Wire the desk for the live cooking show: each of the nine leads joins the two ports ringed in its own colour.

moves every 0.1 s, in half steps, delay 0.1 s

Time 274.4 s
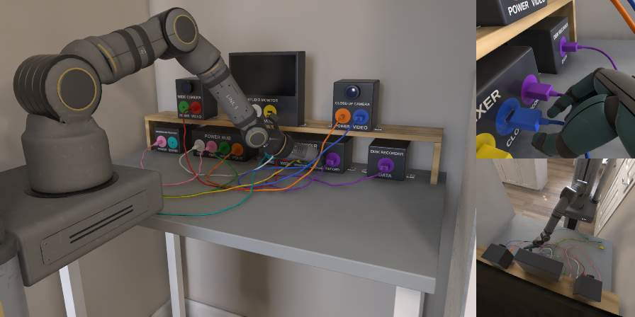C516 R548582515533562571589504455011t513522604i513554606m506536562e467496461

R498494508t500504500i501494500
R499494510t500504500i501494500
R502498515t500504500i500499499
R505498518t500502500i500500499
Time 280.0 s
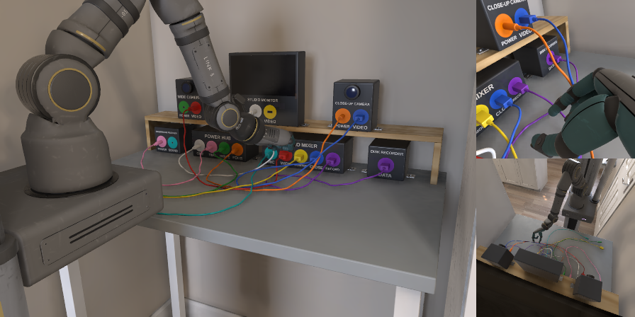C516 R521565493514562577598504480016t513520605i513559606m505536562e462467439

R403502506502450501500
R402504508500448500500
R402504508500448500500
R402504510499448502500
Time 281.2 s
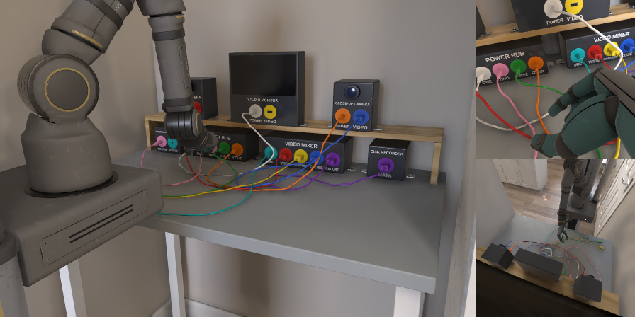C516 R468567498453562563582503558016t513520605i513559606m505536562e459464437

R369510531500454500500
R389508527500462500500
R415506520500470500500
R449502513500482500500
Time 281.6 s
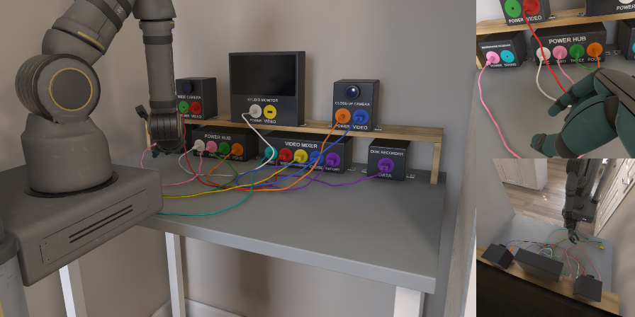C516 R444569503437562547562504578016t513520605i513559606m505536562e456466443

R473502507500490500500
R489500503
hold
hold
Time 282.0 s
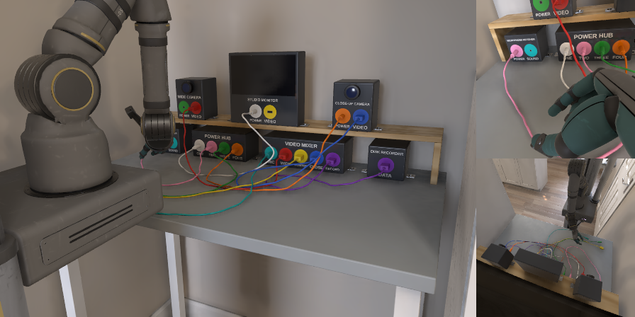C516 R439569504435562543558504582016t513520605i513559606m505536562e456466444

hold
R502500501 B500501500
B497508500
B491521500
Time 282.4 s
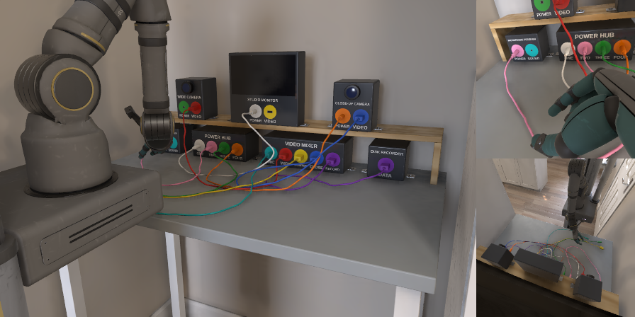C516 R438570505434562543557504582016t513520605i513559606m505536562e455466444

B484535500
B480545500
B478550500
B479549500
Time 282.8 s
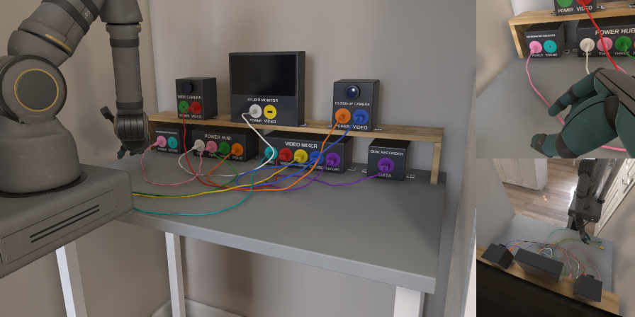C516 R418570506434562543557504582016t513520605i513559606m505536562e435466445

B481543500
B485533500
B491519500
hold
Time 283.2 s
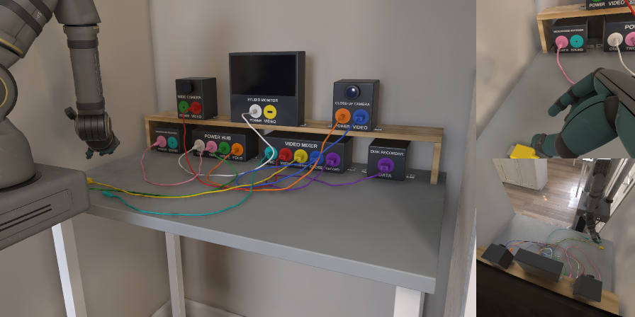C516 R401569507435562543557504582016t513520605i513559606m505536562e419466446

hold
hold
hold
hold
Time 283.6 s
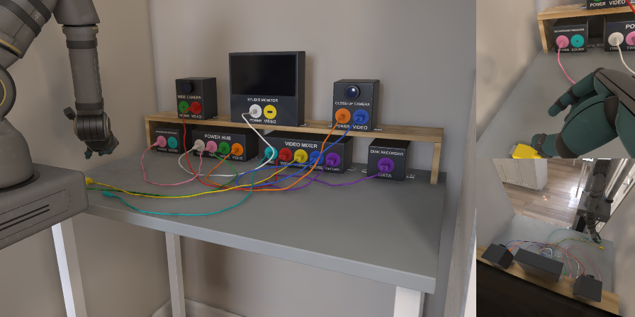C516 R402570507434562543557504582016t513520605i513559606m505536562e420466446

hold
hold
R500530500
R499556498
R499566498
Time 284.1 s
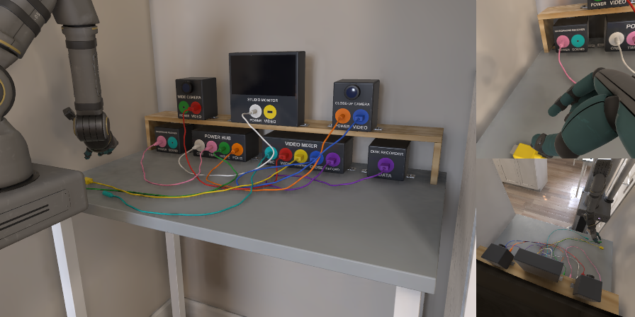C516 R402572507434562543557504582016t513520605i513559606m505536562e422469449

R499556498
R501536498
R501520498
hold
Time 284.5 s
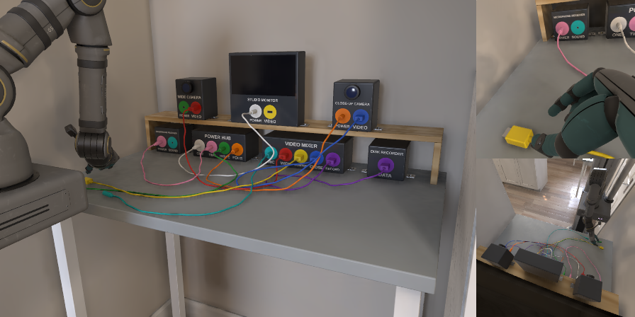C516 R402581507434562543557504582016t513520605i513559606m505536562e425476454

hold
hold
R487512511
R476524520500498500500
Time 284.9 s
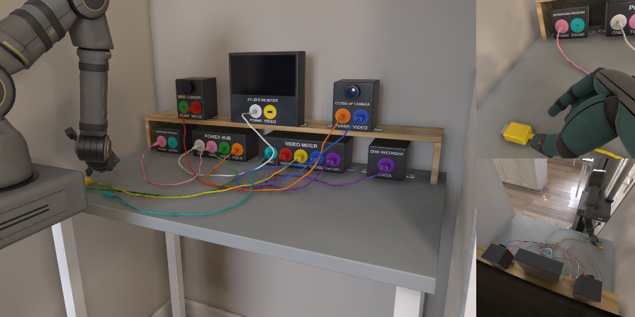C516 R401582507434562543557504582016t513520605i513559606m505536562e426477455

R465532528
R465532528
R473528522500498500500
R481522515
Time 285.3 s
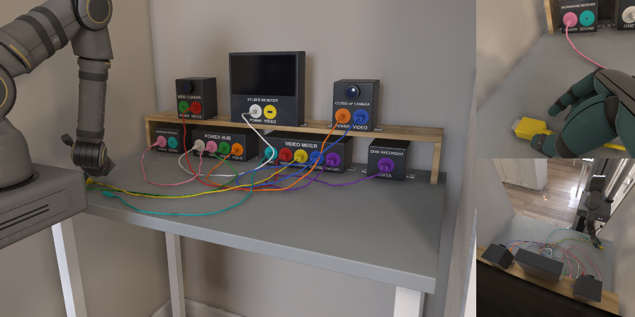C516 R396587511434562542556504582016t513520605i513559606m505536562e425483460

R489516509
R493510504
hold
hold
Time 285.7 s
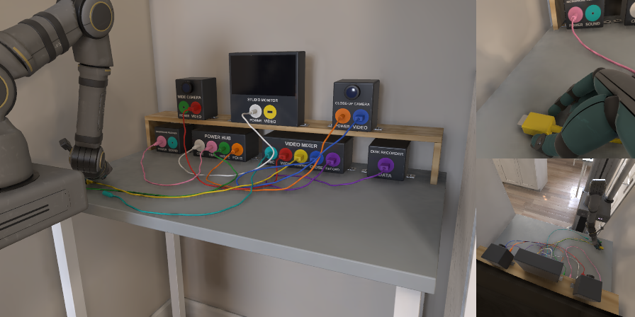C516 R394589513434562542556504583015t513520605i513559606m505536562e425485462

R500502500
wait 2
Rt500505500i500494500
hold
Rt500505500i500494500
Rt500505500i500493500
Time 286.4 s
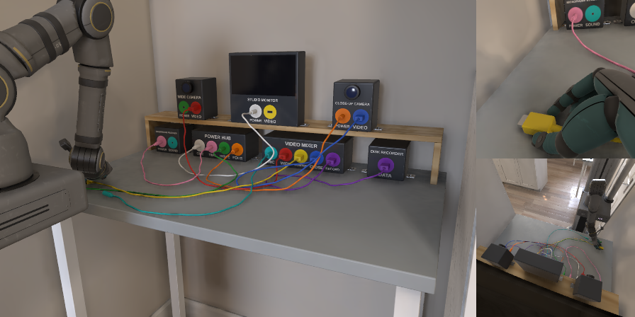C516 R394589513434562542556503583010t513523605i513555606m505536562e425485462

Rt500505499i500493498
Rt501515495i502483494m500500498
Rt502524490i504475488m500500497
Rt503526489i505474488
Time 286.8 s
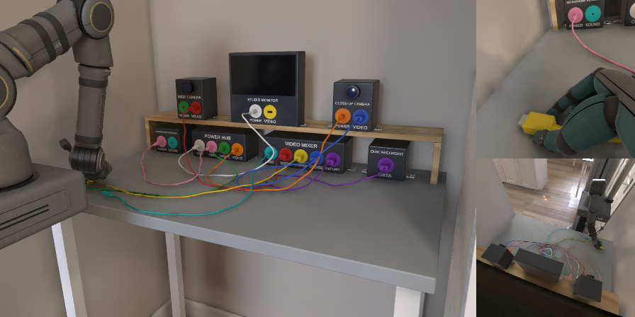C516 R394589513434562542556503583008t513524605i513553606m505536562e425485462

R501500498t503527488i505473487m500500497
R501494498t503525490i504476489
R501488498t503527489i505474488m500500497
R500476500t502524491i504476490
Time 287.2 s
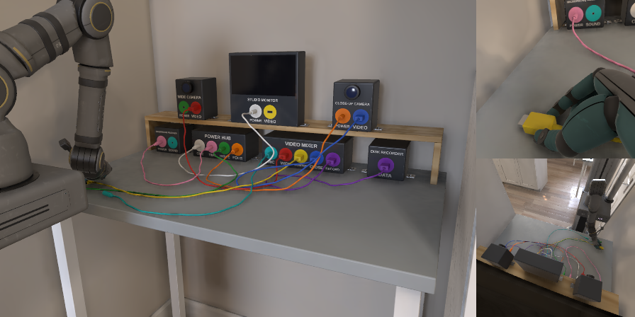C516 R394589513434562542556504583007t513525604i513552605m505536558e425485462

R502470501t502516495i503484494m500500497
R502470501t501513496i501487495
R502476501m500500498
R500484500t502513496m500501498
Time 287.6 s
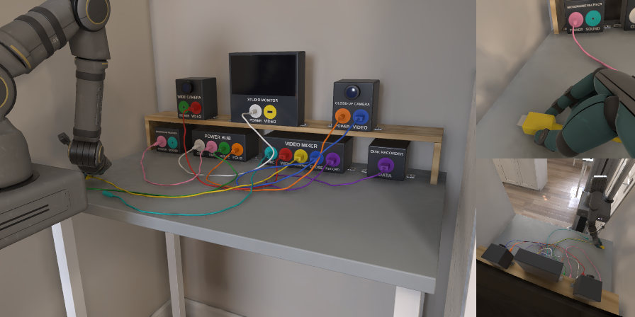C516 R394585513434562542556504583008t512525604i514553606m505536555e424481460

R500490500i502486496
hold
hold
hold
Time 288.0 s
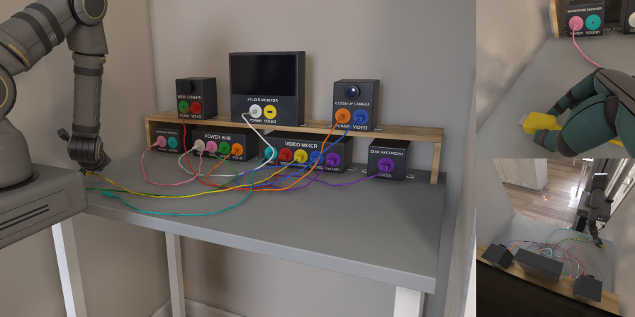C516 R394583513434562542556504583008t513525604i513553606m505537553e423479458

hold
R531484500493512509500
R560466502485524517500
R582454504479532521500
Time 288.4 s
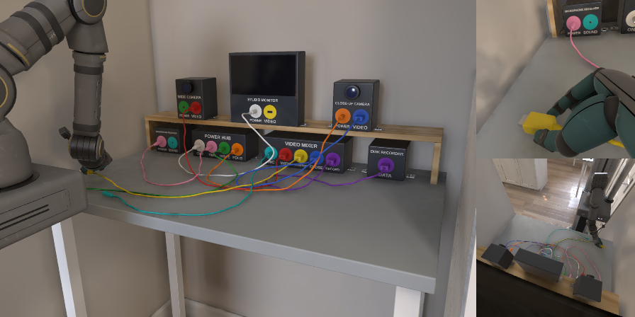C516 R398581513434561544560509579008t513525604i513553606m505537553e423476456

R590450505477536523500
R595450504478538521500
R598450501481538517500
R601450495484540512500
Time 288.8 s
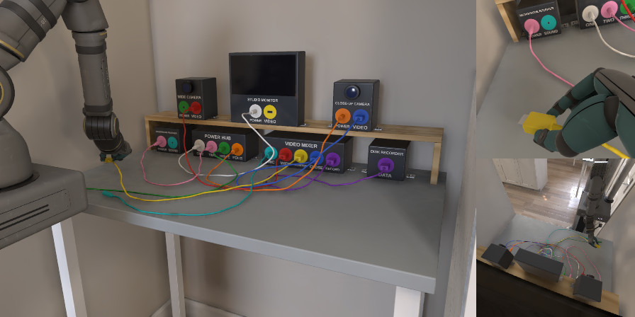C516 R411573514436559549572524565008t513525604i513553606m505537553e423469448

R606452493485542508500
R611456490489544503500
R616458487492546500500
R618458486495548496500
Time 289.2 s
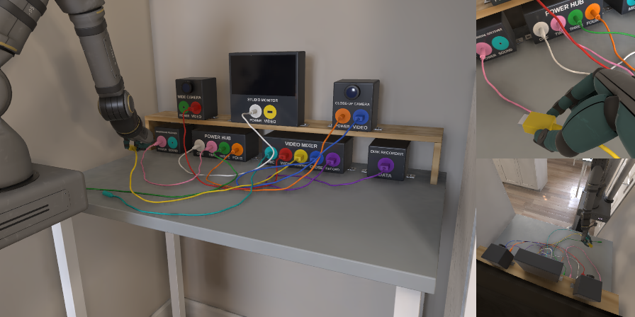C516 R431565513448561560585532541008t513525604i513553606m505537553e420461437

R619458484495548495500
R619460482496548493500t501514496i503484495
R621460482496548491500t500514496
R621460482496548491500t500517495i503482493
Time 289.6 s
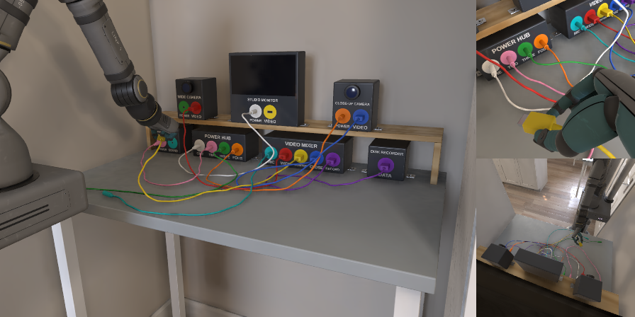C516 R450559511466563569593530519008t513525604i513553606m505537553e417459435

R621460484496548491500t501520494i503480492
R620460486496548491500t503522492i504477490
R621462491496548491500t503525490i504476489
R620466501497544489500t504527488i505473487
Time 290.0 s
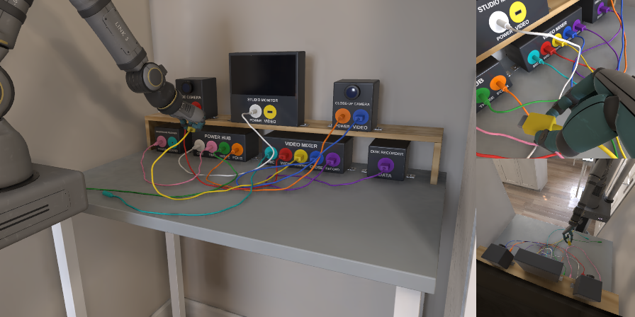C516 R470553508489566574596526492008t512525605i513552606m505537553e414458436

R617472514497542487500
R615478535499536483500t503527489
R613482550500532479500
R610488568501528475500
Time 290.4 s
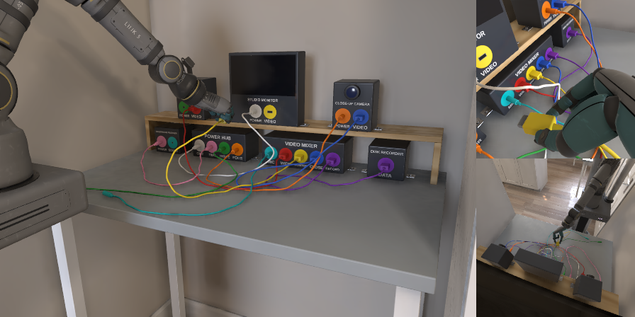C516 R491549511511567574593519469007t512525604i513552606m505537553e411463447

R606492580501526473500
R598498588503522474500
R587502589503516476500
R560510575503510482500e508622560
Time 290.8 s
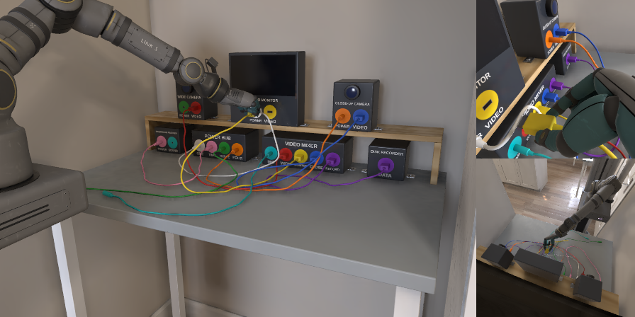C516 R509547523530563571589508455007t512525604i513552606m505537553e408480467

R536516556501504490500e514588533
R518514532
R510510515t504525491i505475489
R504504507t503517495i503482494
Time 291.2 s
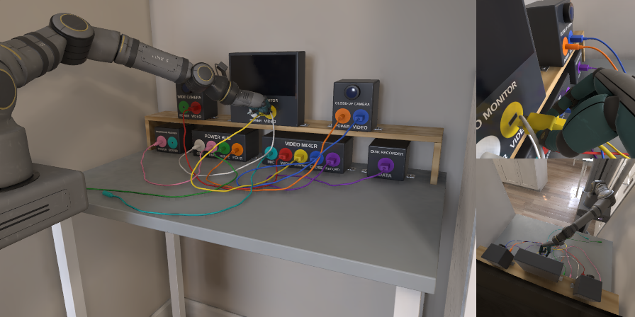C516 R516549532536561571588503453007t512525604i513552606m505537553e410497474

Rt502514496i502486495
Ri503485495
R502500501
hold
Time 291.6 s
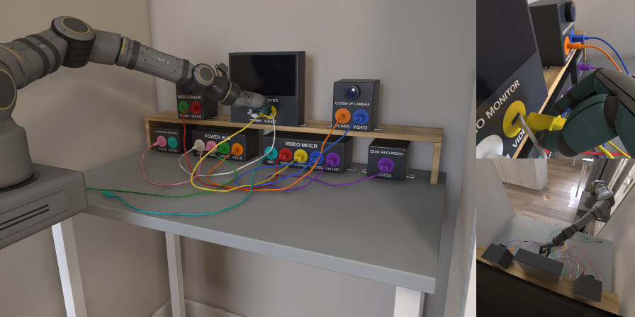C516 R516549533536561571588503453008t512524605i513552606m505537553e410498475

hold
hold
R499500496
R490500476
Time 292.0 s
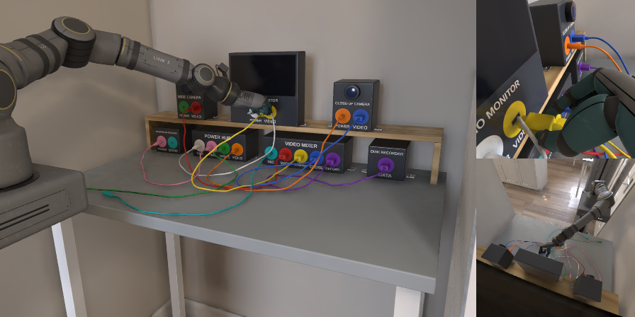C516 R516549533536561571588503453008t512525605i514553606m505537553e410498475

R480500453
R470502436
R466504428t502516495i501483494
R464506428
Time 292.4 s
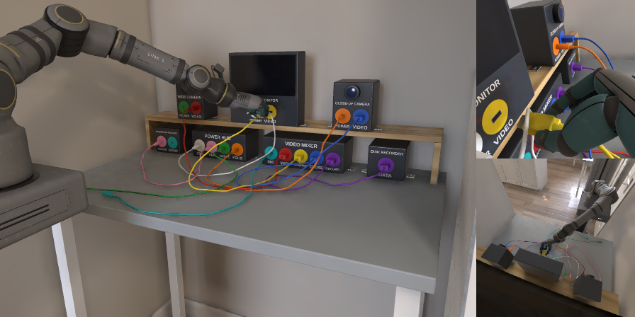C516 R513550525536561571588503453008t512525605i514553606m505537553e408492473

R466506430t503519494i503481493
R471504440t503521493i504478492
R480502455t503524492i504476490
R487502471t503522493i503478491
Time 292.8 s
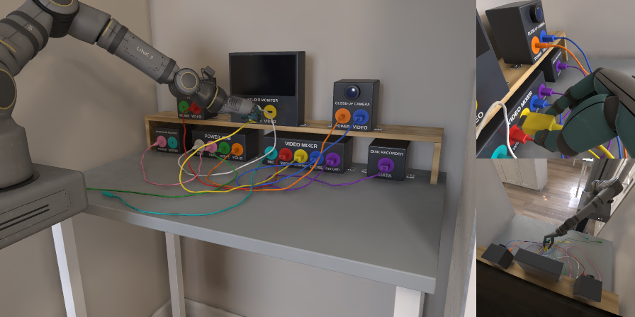C516 R508550514536561571588503453008t512525605i514552606m505537553e405482469

R492500483t502515496i502485495
hold
hold
Rt501515496
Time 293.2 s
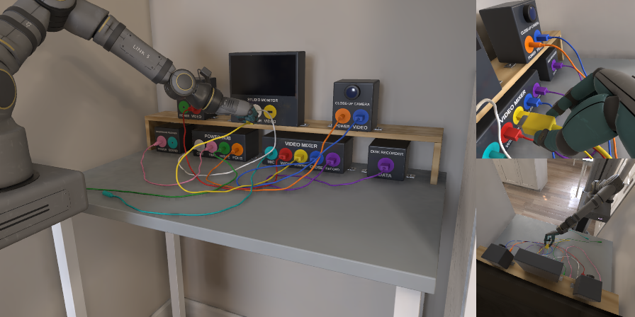C516 R506551511536561571588503453008t512524605i513552606m505537553e405479467

hold
hold
R505470505499502502500
R507444510499502504500
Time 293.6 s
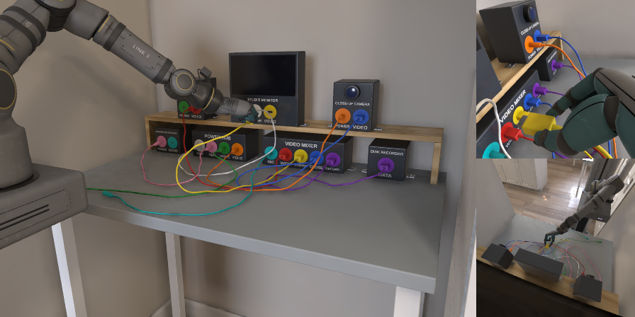C516 R506551511536561571588503453008t512524605i513552606m505537553e405479467

R512430524501502504500
R519440535501502504500
R527460553
R535480566
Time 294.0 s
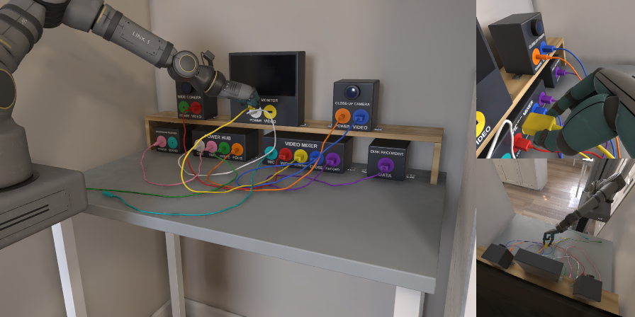C516 R509540517535562570587505452008t512524605i513552606m505537553e404478467

R537496575t502518494i503482493
R539504575t502521493i503480492
R530514563t502523491i504477490
R520526545t503526490i505475489
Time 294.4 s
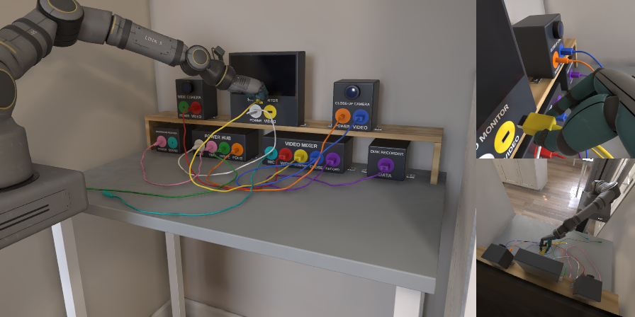C516 R515540529535562570587505451008t512524605i513552606m505537553e408490472

R511538526t503528488i505473487
R507542512t503526490i505475489
R503540505t501518494i503482493
R502532501t501514496i502485495
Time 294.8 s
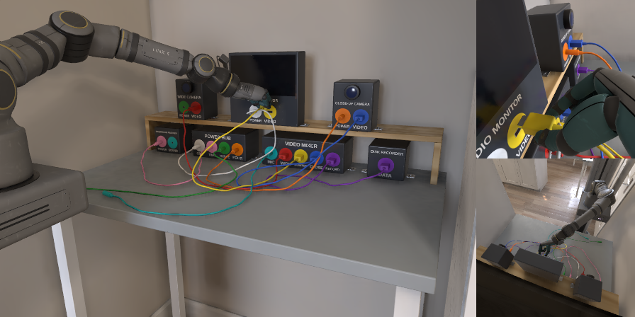C516 R516546533535562570587505451008t512525605i513552606m505537553e410496474

R500520500
R500512500
R500506500
hold
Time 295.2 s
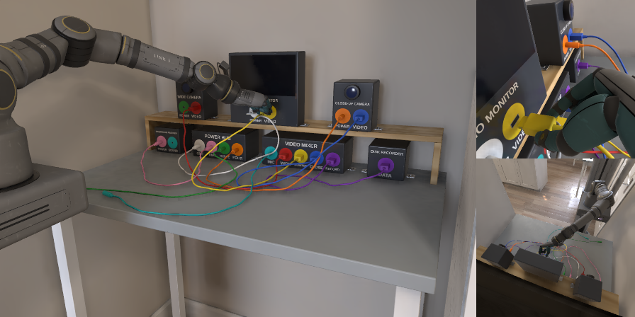C516 R516549533535562570587505451008t511524605i513552606m505537553e411498474

hold
hold
R505500504501500502500
R509502507505502504500
R508502508505502504500
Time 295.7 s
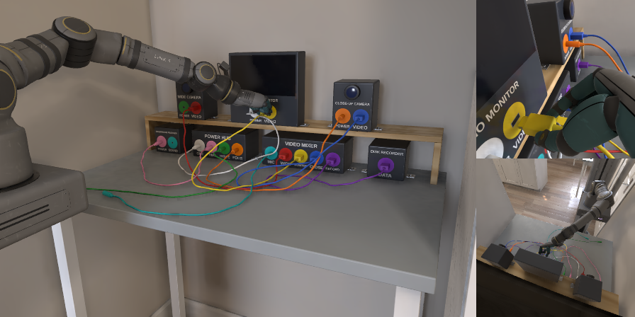C516 R517549533535562570587506451008t511524605i513552606m505537553e411498474

R508502508
R506500510
R505500512
R504500509
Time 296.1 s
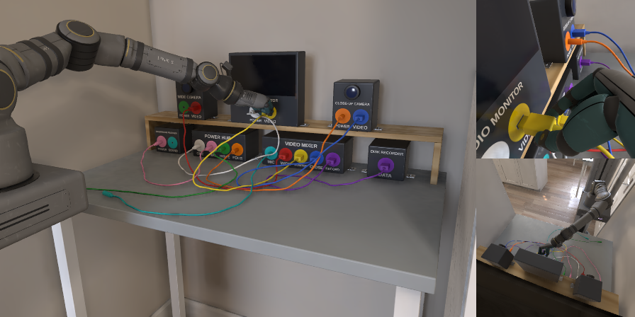C516 R518550535535561571587508451008t511524605i513552606m505537553e413500474

Rt502517495i503484494
Rt503519494i503481493
Rt504522492i504478491
Rt505524491i505476490
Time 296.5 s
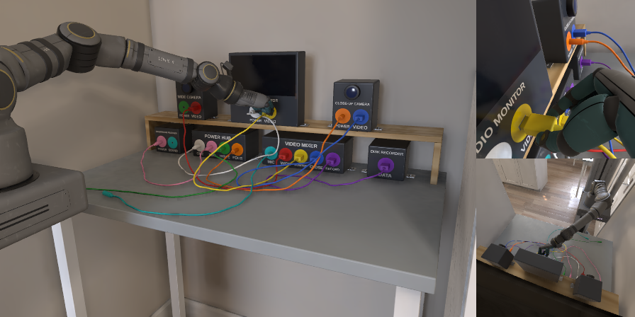C516 R518550535535561571587508451008t510525605i513552606m505537553e413501474

Rt505526489i505474488
R500500506t506533484i507467482
R500500508t506534484i507466481
R501498511
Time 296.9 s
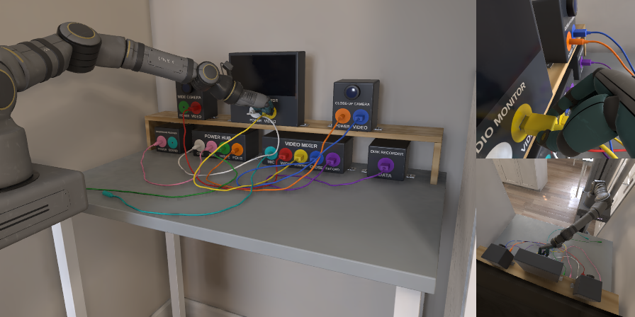C516 R518549535535561571587508450007t510526604i513552606m505537553e413501474

R501500513
R501500513
hold
Rt508534484
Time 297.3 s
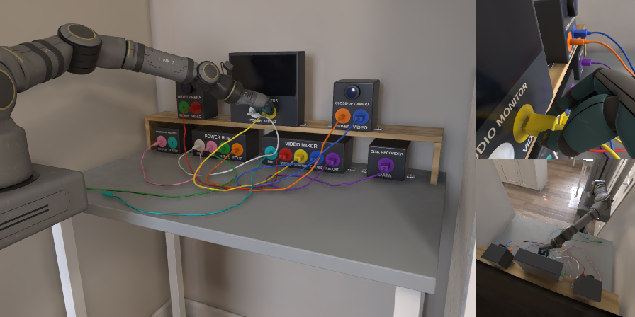C516 R518549536535561571586508450007t509526604i513552606m505537553e413502474

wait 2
R500500515
R501500517
R503500519
R504500522t509533484
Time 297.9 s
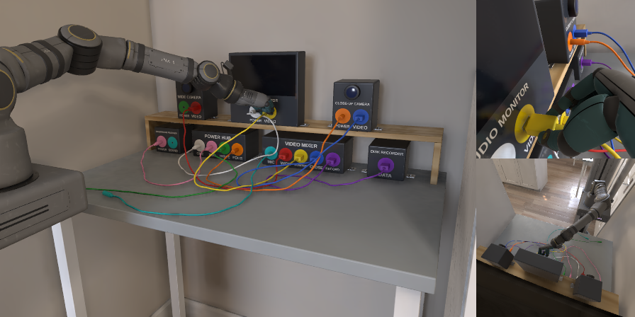C516 R518549536535561571586508450006t509526604i513552606m505537553e414502474

hold
hold
R501500513
R501500511
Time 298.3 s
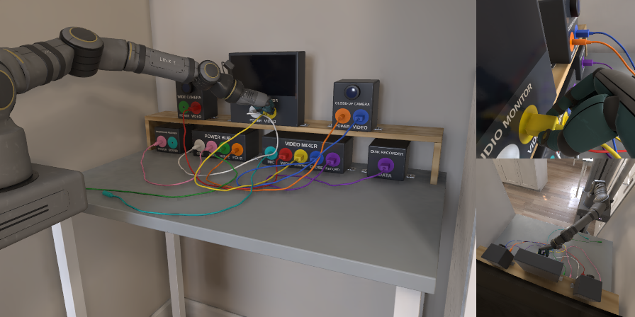C516 R519549537535561571586508450007t509526604i513552606m505537553e414503474

R500500506
Rt510534483
R500500506
R500500506
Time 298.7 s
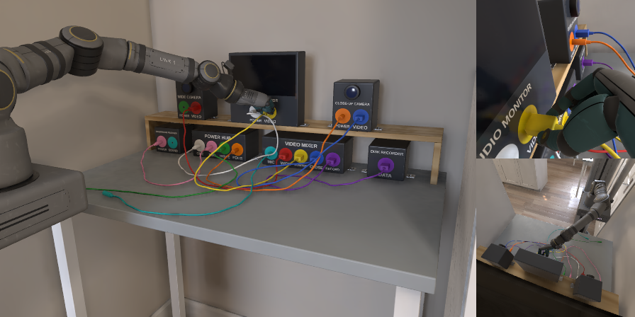C516 R519549537535561571586508450007t510526604i513552606m505537553e414503474

hold
hold
R501500502
R500500500
R501500498
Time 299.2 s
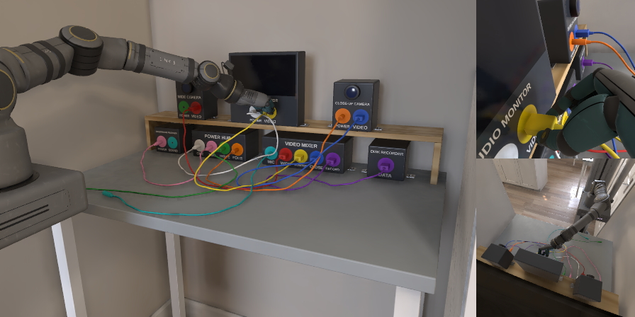C516 R519549536535561571587508450007t511526605i513552606m505537553e414502474

hold
hold
hold
Rt506527489i505473488
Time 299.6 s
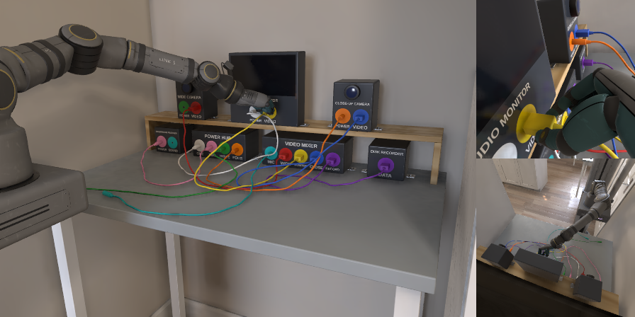C516 R519549536535561571587508451007t512525605i513552606m505537553e414502474

Rt502510497i501490497
Rt500499500i500501500
Rt500499500
Rt500499500i500502500
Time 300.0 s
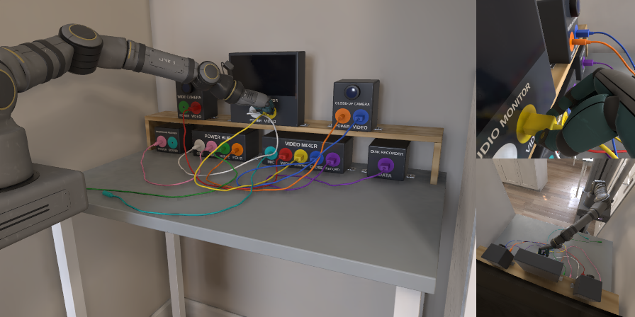C516 R519549536535561571587508451009t511524605i513553606m505537553e414502474

Rt500498500i500502500
Rt501496499i500505499m500500501
Rt501495499i500505499m500498503
Rt501497500m500498506
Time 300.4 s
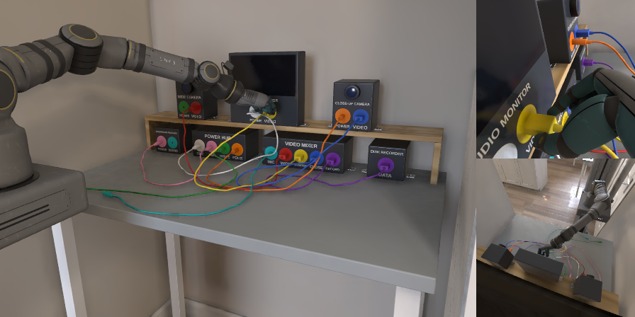C516 R519549536535561571587508451015t512520604i513558605m505537554e414502474

Rt501499500i500501500m500500507
Rm500500505
R501498498m500501504
R499496498t500501500m500500502
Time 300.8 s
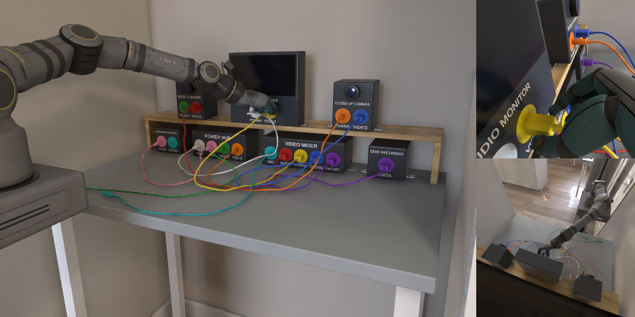C516 R519549536535561571587508451017t513519604i513560605m505536561e414502474

R499494496
R496490493m500501501
R491472479
R481450464
